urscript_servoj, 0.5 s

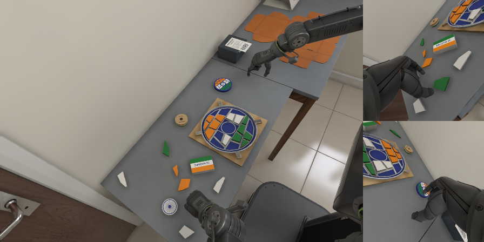R joints 107 83 -124 116 80 -37 6, 463 -328 116, 0 0 -100, 88 48 0, 37, tips 12 5 105, 13 73 105, 5 37 62, -8 34 55, -18 33 50. L joints 104 78 -137 139 26 -48 73, 381 245 68, -1 -1 -100, -97 24 0, 27, tips 13 -12 105, 12 -67 106, 5 -37 62, -8 -33 55, -18 -33 50. Torso joints 675. Base. Camera 301 350 757, 39 -40 -83, -81 -58 -9
servoj([1.8624, 1.4548, -2.1580, 2.0212, 1.3991, -0.6425, 0.1133]) # right
rq_move(138) # right
set_thumb([0.012, 0.005, 0.105]) # right
set_index([0.013, 0.073, 0.105]) # right
set_middle([0.005, 0.037, 0.062]) # right
set_ring([-0.008, 0.034, 0.055]) # right
set_little([-0.018, 0.033, 0.050]) # right
servoj([1.8142, 1.3650, -2.3990, 2.4266, 0.4602, -0.8384, 1.2781]) # left
rq_move(171) # left
set_thumb([0.013, -0.012, 0.105]) # left
set_index([0.012, -0.067, 0.106]) # left
set_middle([0.005, -0.037, 0.062]) # left
set_ring([-0.008, -0.033, 0.055]) # left
set_little([-0.018, -0.033, 0.050]) # left
set_torso([0.675])
set_base([0.000, 0.000, 0.0000])

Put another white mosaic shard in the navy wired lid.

servoj([1.8591, 1.4499, -2.1601, 2.0173, 1.3958, -0.6380, 0.1161]) # right
set_thumb([0.013, 0.005, 0.105]) # right
set_middle([0.005, 0.037, 0.061]) # right
servoj([1.6863, 1.6241, -2.2742, 2.2267, 0.7106, -0.5623, 0.7379]) # left
rq_move(170) # left
set_middle([0.005, -0.037, 0.063]) # left
set_ring([-0.009, -0.034, 0.055]) # left
set_torso([0.676])
set_base([0.000, 0.000, 0.0001])
